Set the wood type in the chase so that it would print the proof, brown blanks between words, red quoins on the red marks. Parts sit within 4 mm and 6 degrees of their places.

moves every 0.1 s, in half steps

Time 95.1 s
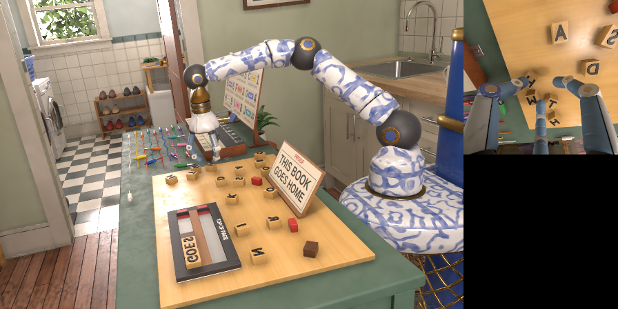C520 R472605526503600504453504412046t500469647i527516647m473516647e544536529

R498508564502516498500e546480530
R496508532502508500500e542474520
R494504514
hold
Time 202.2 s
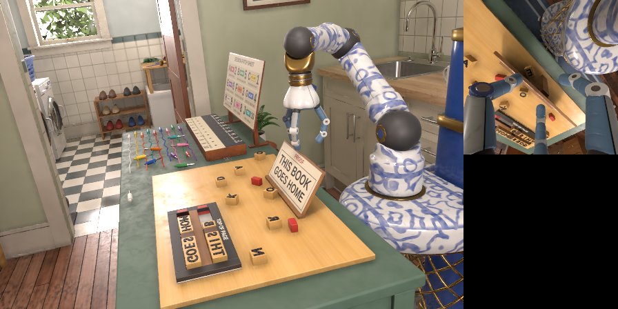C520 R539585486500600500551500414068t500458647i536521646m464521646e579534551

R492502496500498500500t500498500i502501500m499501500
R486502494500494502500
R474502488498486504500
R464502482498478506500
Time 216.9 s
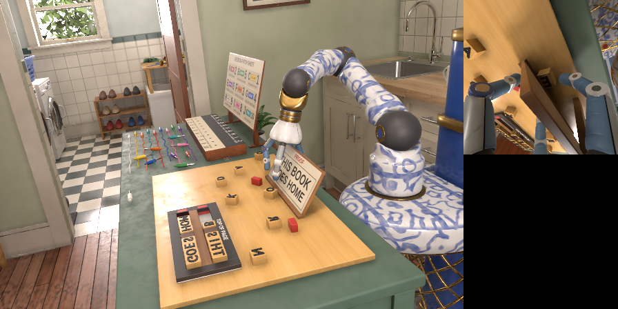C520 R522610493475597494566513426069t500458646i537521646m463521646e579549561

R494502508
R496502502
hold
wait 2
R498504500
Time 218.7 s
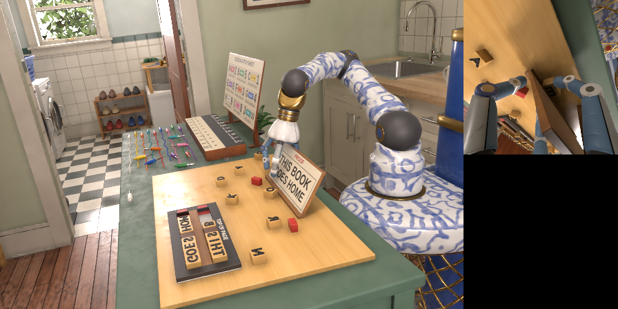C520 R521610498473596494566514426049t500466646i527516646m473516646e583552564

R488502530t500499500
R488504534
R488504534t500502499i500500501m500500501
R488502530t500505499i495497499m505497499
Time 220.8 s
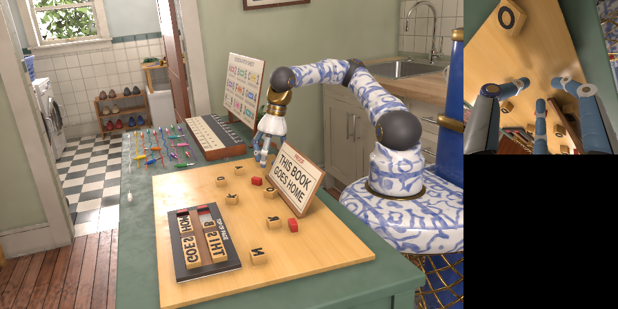C520 R515610517473596494566514426041t500471647i524514646m476514647e590560568

R494478498500502498500
R482462494500508496500
R466446482500516494500t500499500i502501500m498501500
R458436444500528490500
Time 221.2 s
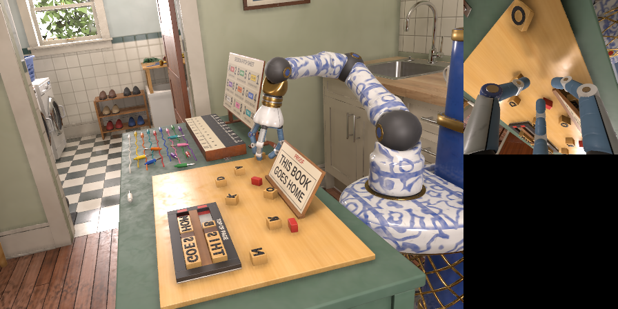C520 R511602515475597496562512422041t500471647i525514647m475514647e586553565

R470432406502540486500e456406438
R520434390500548484500e490408436
R572440398498550484500e538418448
R600460432496546486500
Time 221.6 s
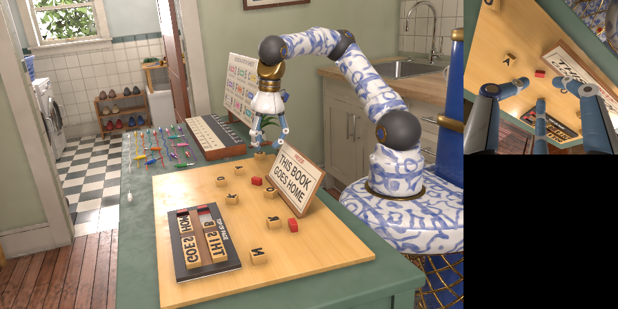C520 R516587494486599503533508406044t500470647i526515647m474515647e576533549

R598482466496540486500
R568500490496526488500
R536510500496514492500
R512512502
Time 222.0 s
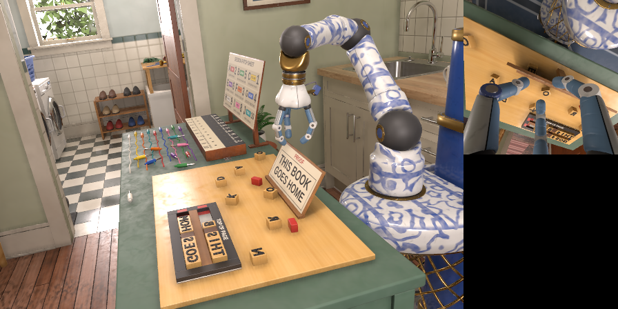C520 R532585490493600504512504401044t500470647i526515647m474515647e585528547

hold
R496504500500500498500
hold
hold
hold
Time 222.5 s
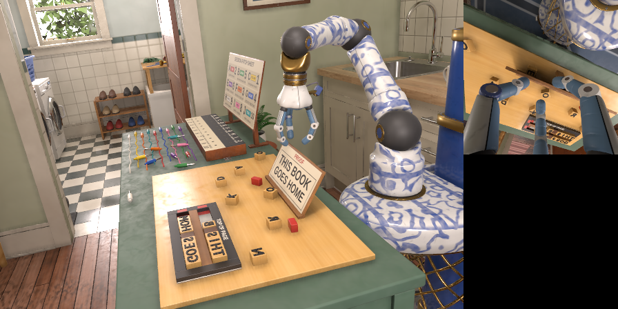C520 R533585490494600503511504401044t500470647i526515647m474515647e585528547

R494504498498494498500
R494504498498486498500
R492504500496472496500
R490504500494456496500
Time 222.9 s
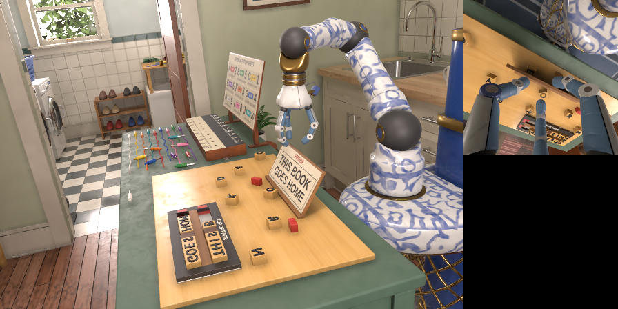C520 R533585490495600501523502403044t500470647i526515647m474515647e583531549

R488504500492448494500
R488504498494446494500
R488508498496448494500
R490514498496456498500
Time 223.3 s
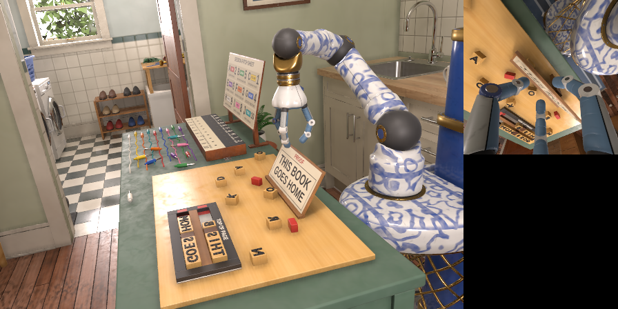C520 R531586490499600496559497419044t500470647i526515647m474515647e575541554

R492526498496474506500
R494538498496492514500
R490542498496500518500
R482542496494500518500
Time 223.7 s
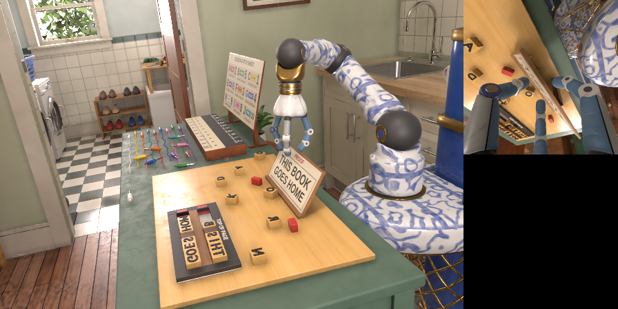C520 R530593490491599493568501427044t500470647i526515647m474515647e575547559

R478542494494500518500
R476542494496500518500
R476540494496500518500
R478540494496500516500
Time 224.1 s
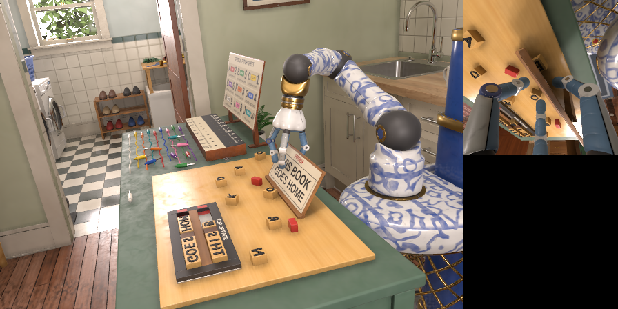C520 R525602489478597490568508427044t500470647i526515647m474515647e577552562

R480540494494500516500
R480538494496500516500
R486526496
R492516498498500504500
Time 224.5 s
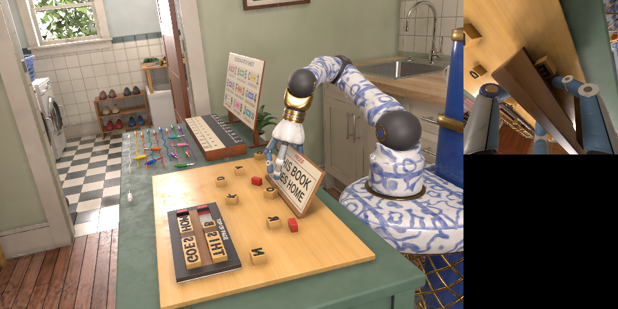C520 R522609488468594488567513426044t500470647i526515647m474515647e578556564

hold
hold
hold
R496502502
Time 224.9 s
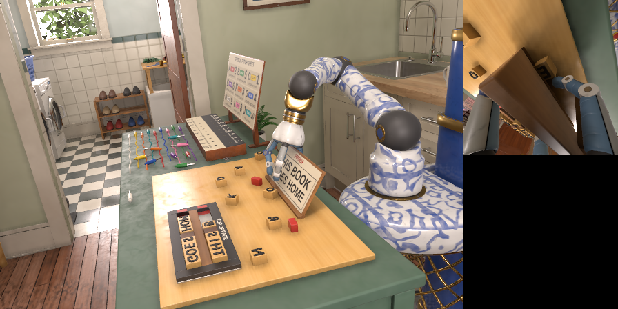C520 R522609488467594487567513426044t500470647i526515647m474515647e578557565

R494502506500502500500
R492502516
R490502524
R490502528
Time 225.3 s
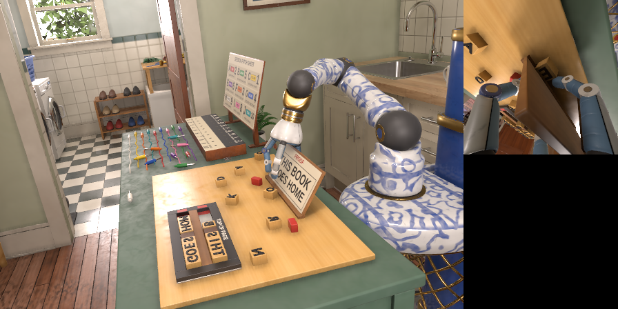C520 R521609493467594487566513426044t500470647i526515647m474515647e581558566

R490504530
R490504530
R490502532
R490502532
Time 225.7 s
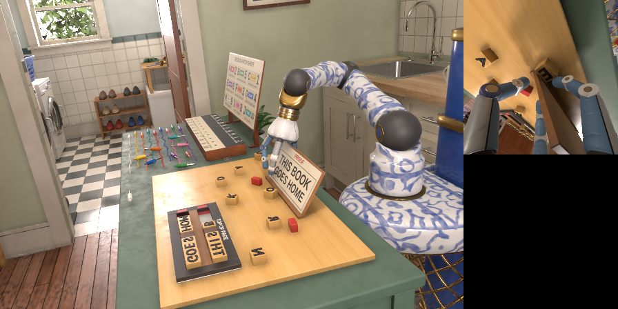C520 R519609500467594487566513426044t500470647i526515647m474515647e585562568

R490502530
R488502530
R486504530
R482504528
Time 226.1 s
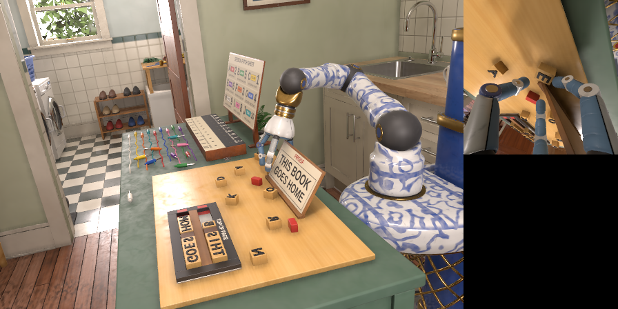C520 R517610506467593487566513426044t500470647i526515647m474515647e589565569

R478502524
R474502520
R470502518
R468502516e524514506
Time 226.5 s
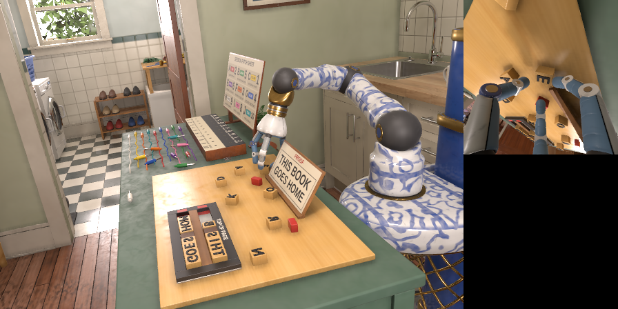C520 R512609511467594487566513426044t500470647i526515647m474515647e588566570

R468504516
R470504516
R474502514
R480502510
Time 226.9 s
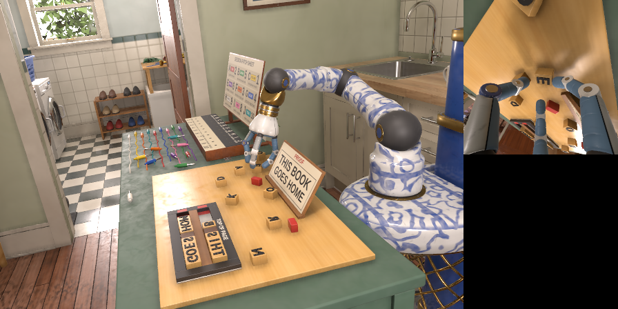C520 R506609515467594487566513426044t500470647i526515647m474515647e585568570

R488502506
R494502502
hold
hold
hold
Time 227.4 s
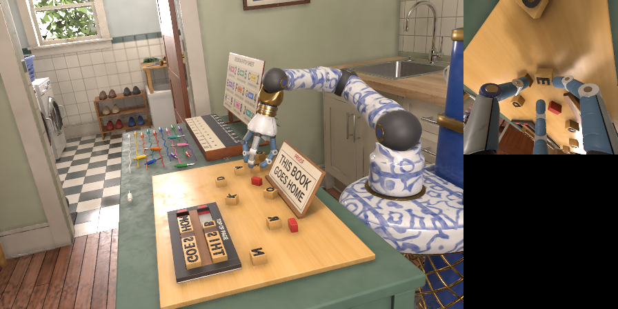C520 R506609515467593487566513426044t500470647i526515647m474515647e585568570

R496490498
R496476498500502498500
R498462500500514498500
R500454502500534498500t500499500
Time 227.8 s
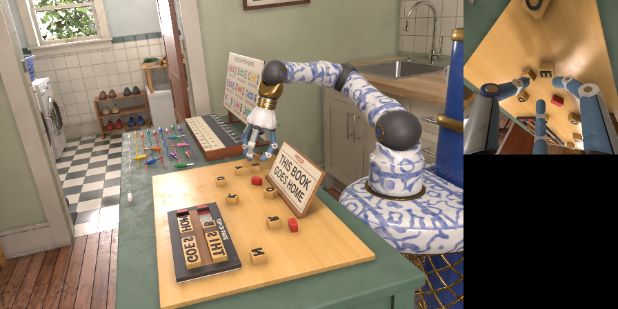C520 R506603515467594490560513421044t500470647i526515647m474515647e584564568

R502456502502562494500e538424478
R502462502502586492500e532408464
R504478500500602492500e530402454
R506494500498608492500e522410448
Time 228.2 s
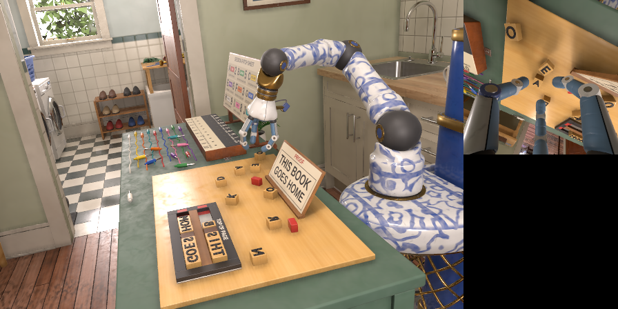C520 R508596517473596512498512401045t500469647i526515647m474515647e583544559

R504502498496608492500
R500504496494608492500
R500502496492608494500e512444452
R498502496492608496500
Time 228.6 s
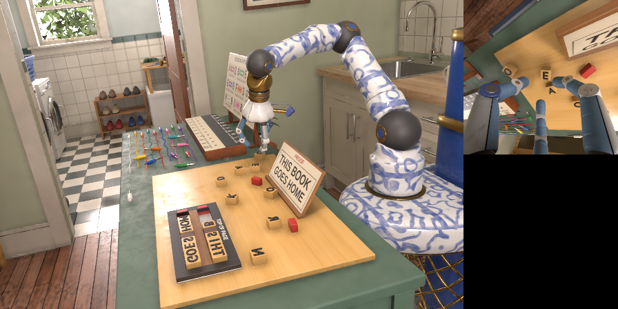C520 R510596517494597522426510434045t500469647i526515647m474515647e577529545

R496504496492608498500e518464464
R494504494490608498500
R494502496490610500500e530472476
R492502496490610502500
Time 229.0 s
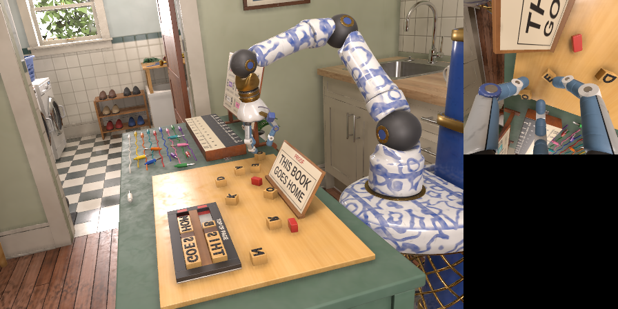C520 R510596516511598514401509510045t500469647i526515647m474515647e572524536

R490502498492608506500e548468480
R488502500492608508500e556466480
R486502500494608508500e560462474
R484504502494608508500e564460466
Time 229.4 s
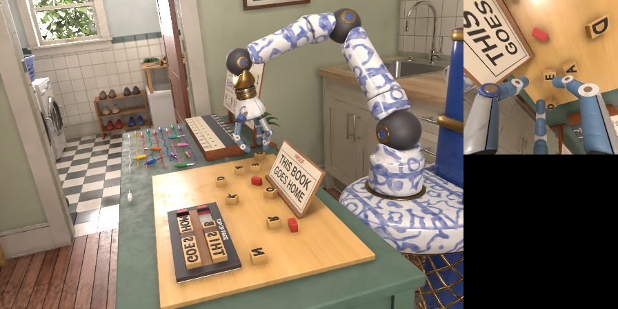C520 R509596515511599499440507580045t500469647i526515647m474515647e573520532

R482510504496608510500e566458460
R482520506500606510500e564456454
R484532504500600510500e556458452
R484540504500586508500e550464454
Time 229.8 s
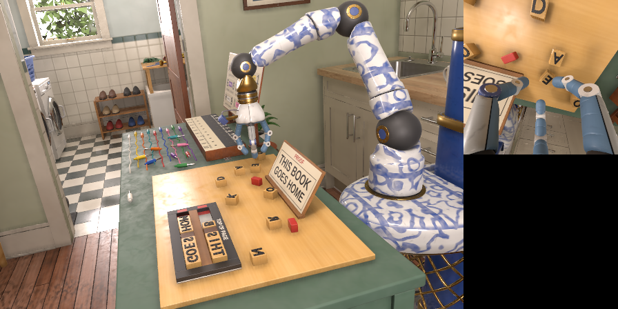C520 R506601515502600494512506599045t500469647i526515647m474515647e576515526

R486534506502560506500e544470460
R490526504502532504500
R492514504500512502500
hold
